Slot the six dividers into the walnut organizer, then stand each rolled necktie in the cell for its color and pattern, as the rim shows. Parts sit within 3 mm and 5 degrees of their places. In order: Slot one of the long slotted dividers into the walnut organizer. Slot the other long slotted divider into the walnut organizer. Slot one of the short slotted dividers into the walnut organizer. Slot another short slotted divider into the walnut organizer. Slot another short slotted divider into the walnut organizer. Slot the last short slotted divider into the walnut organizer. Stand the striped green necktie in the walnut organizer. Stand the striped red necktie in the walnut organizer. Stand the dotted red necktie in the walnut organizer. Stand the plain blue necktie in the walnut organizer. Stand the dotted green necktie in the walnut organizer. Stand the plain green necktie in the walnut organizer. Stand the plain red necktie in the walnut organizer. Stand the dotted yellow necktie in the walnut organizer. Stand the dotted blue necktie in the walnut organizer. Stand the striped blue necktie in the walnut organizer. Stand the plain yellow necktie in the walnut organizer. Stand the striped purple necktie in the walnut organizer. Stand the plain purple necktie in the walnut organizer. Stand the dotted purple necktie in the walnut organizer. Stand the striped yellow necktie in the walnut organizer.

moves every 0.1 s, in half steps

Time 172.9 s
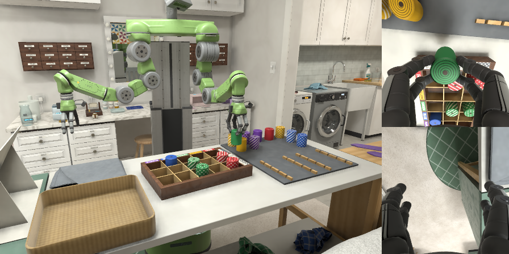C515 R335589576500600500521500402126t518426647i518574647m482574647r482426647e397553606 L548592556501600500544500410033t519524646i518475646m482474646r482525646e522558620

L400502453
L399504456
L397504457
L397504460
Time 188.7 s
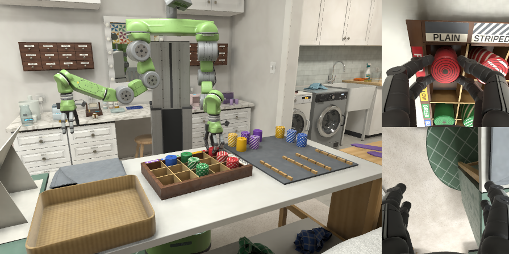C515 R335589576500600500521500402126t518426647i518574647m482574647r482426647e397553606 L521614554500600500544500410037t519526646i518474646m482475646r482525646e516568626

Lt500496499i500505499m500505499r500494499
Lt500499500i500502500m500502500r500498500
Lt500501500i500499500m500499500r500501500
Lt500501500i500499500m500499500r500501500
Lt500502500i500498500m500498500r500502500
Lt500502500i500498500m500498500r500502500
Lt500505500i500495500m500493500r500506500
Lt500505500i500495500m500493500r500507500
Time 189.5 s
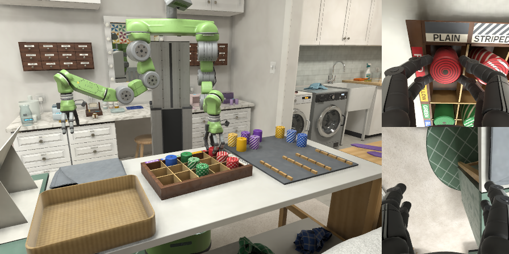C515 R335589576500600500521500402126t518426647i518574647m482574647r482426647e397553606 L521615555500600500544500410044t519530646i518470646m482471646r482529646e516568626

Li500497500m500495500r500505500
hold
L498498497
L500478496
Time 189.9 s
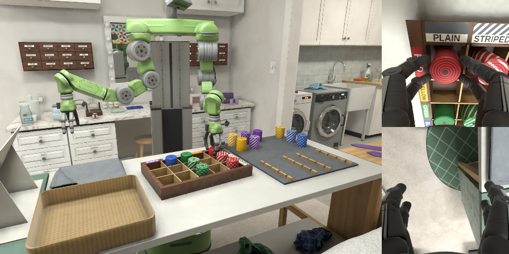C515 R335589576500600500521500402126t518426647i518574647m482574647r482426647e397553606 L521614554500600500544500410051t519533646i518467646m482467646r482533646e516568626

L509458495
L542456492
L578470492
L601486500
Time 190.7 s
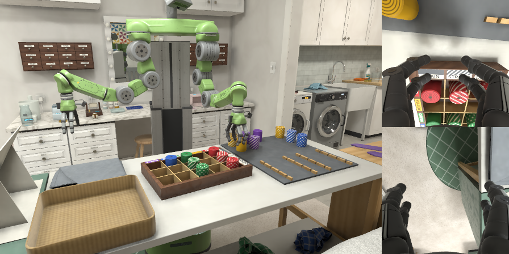C515 R335589576500600500521500402126t518426647i518574647m482574647r482426647e397553606 L553605559499600500544500410051t519534646i518467646m482467646r482533646e521562624

L595504550
L593504555
L593504558
L591502559
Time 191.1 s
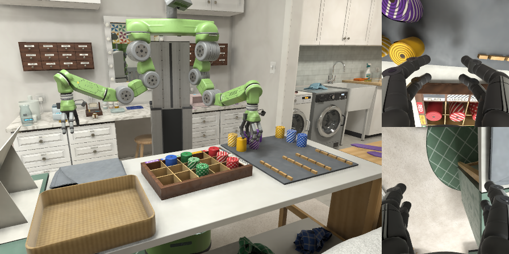C515 R335589576500600500521500402126t518426647i518574647m482574647r482426647e397553606 L571605569499600500544500410051t519534646i518467646m482467646r482533646e524561626

L588502563
L586502566
L585502569
L583502570
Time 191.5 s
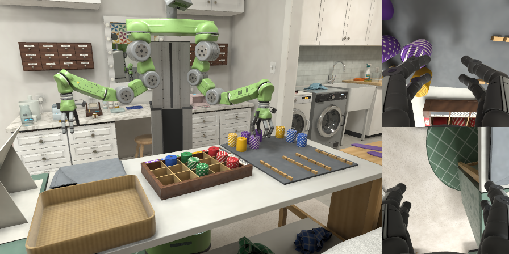C515 R335589576500600500521500402126t518426647i518574647m482574647r482426647e397553606 L590605584499600500544500410051t519534646i518467646m482467646r482533646e529559626

L580502572
L579502575
L576500577
L572500579
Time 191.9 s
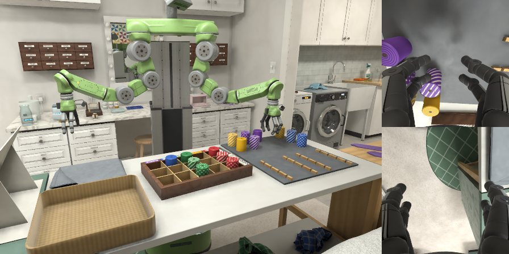C515 R335589576500600500521500402126t518426647i518574647m482574647r482426647e397553606 L609605602499600500544500410051t519534646i518467646m482467646r482533646e537557627

L570502580
L568502583
L565500587
L561500587
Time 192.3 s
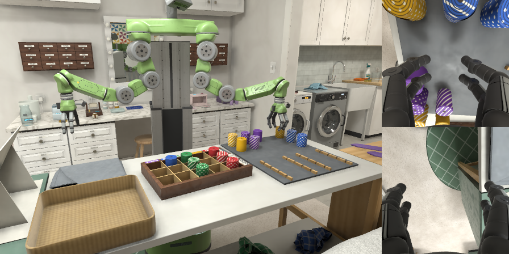C515 R335589576500600500521500402126t518426647i518574647m482574647r482426647e397553606 L624605620500600500544500410051t519534646i518467646m482467646r482533646e547555630

L559500588
L554500587
L546500582
L532502560
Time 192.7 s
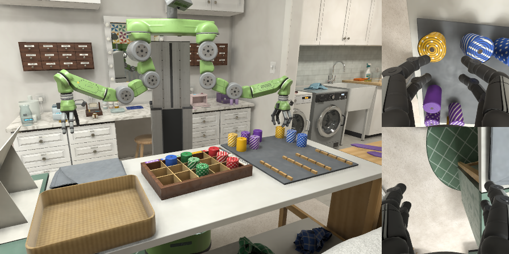C515 R335589576500600500521500402126t518426647i518574647m482574647r482426647e397553606 L636605639500600500544500410051t519534646i518467646m482467646r482533646e557551636

L518504536
L506504515
hold
hold
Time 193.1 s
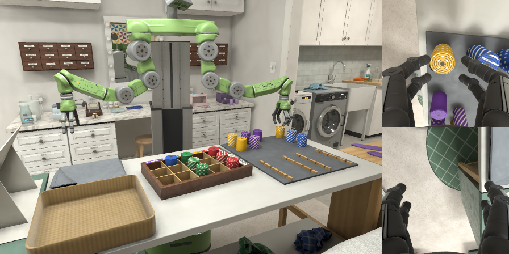C515 R335589576500600500521500402126t518426647i518574647m482574647r482426647e397553606 L639606645500600500544500410051t519534646i518467646m482467646r482533646e560551638

hold
L494520501
L492538507
L493540504
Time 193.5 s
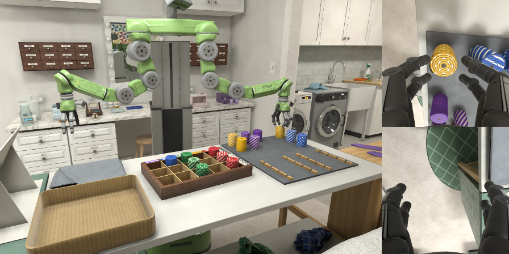C515 R335589576500600500521500402126t518426647i518574647m482574647r482426647e397553606 L638610645500600500544500410051t519534646i518467646m482467646r482533646e559552638

L497530499
L496518498
hold
hold
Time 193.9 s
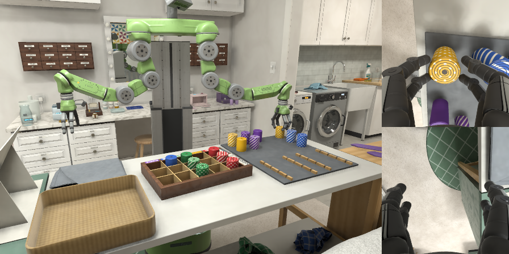C515 R335589576500600500521500402126t518426647i518574647m482574647r482426647e397553606 L638614646500600500544500410051t519534646i518467646m482467646r482533646e559554638

hold
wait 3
L496498498
hold
hold
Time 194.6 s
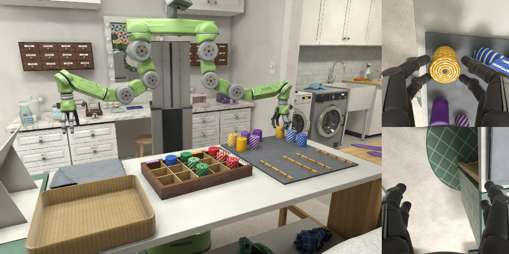C515 R335589576500600500521500402126t518426647i518574647m482574647r482426647e397553606 L638613646500600500544500410051t519534646i518467646m482467646r482533646e559554638

hold
Lt500496500i500504500m500505500r500496500
hold
Lt500496500i500504500m500505500r500496500
Lt500496500i500504500m500505500r500496500
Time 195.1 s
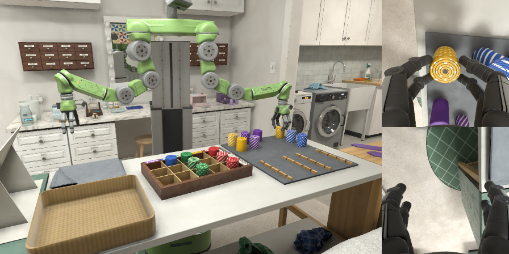C515 R335589576500600500521500402126t518426647i518574647m482574647r482426647e397553606 L638613646500600500544500410044t519530646i518470646m482471646r482530646e559554638

Lt500496500i500504500m500505500r500496500
Lt500496500i500504500m500500501r500496500
Lt500499500m500504499
Lt500495499i500508498m500510497r500492498
Lt500492497i500514496m500516495r500487496
Lt500491497m500514496r500486496
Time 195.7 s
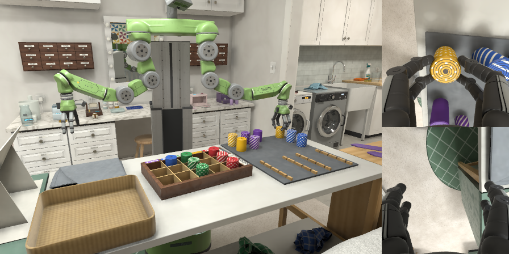C515 R335589576500600500521500402126t518426647i518574647m482574647r482426647e397553606 L638613646500600500544500410037t519527646i518474646m482474646r482527646e559554638

L496488498
L496462498
L494432494r500488497
L491410489
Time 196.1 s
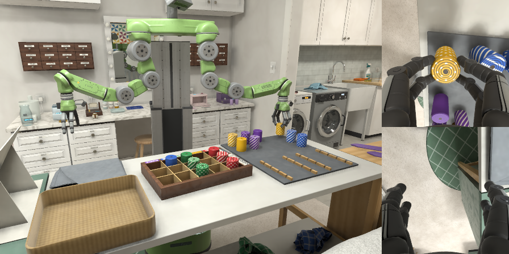C515 R335589576500600500521500402126t518426647i518574647m482574647r482426647e397553606 L638606646501600500544500410035t519526645i518475646m482475646r482526646e559551638

L476414470
L454436443
L436466419
L430486409
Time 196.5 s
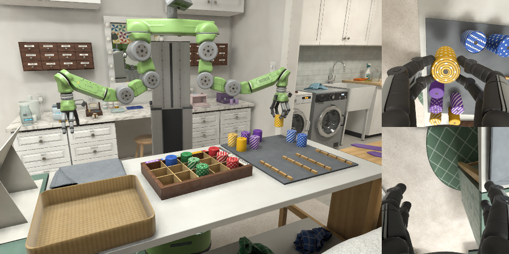C515 R335589576500600500521500402126t518426647i518574647m482574647r482426647e397553606 L630592636501600500544500410035t519526645i518475646m482475646r482526646e552548635

L427498408
L427502408
L427504408
L426504411
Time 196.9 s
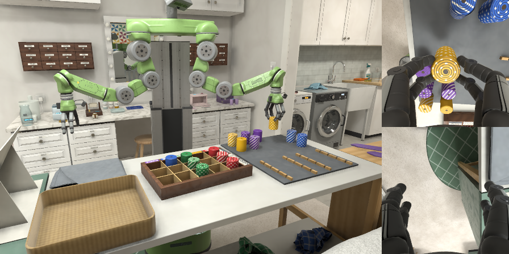C515 R335589576500600500521500402126t518426647i518574647m482574647r482426647e397553606 L616591617501600501544500410035t519526645i518475646m482475646r482526646e541550630

L425504409
L425502409
L425504409e470498496
L425504409e473498497
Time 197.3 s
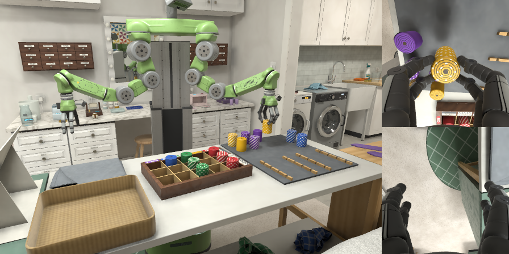C515 R335589576500600500521500402126t518426647i518574647m482574647r482426647e397553606 L600591599501600501544500410035t519526645i518475646m482475646r482526646e532551628

L425502412e477498497
Re520500514 L425502412e482496496
L427502412e487498494
L426504413e492504491
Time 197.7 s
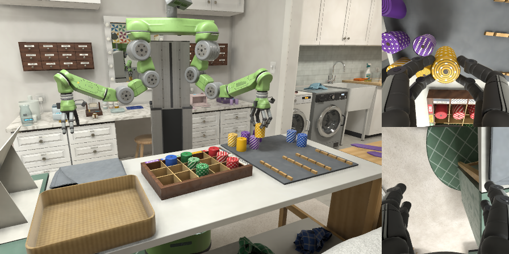C515 R335589576500600500521500402126t518426647i518574647m482574647r482426647e397553606 L587591583501600501544500410035t519526645i518475646m482475646r482526646e527551626

L426504413e494502490
L426502413e495496487
L425502412e496498481
L423504413e499502478
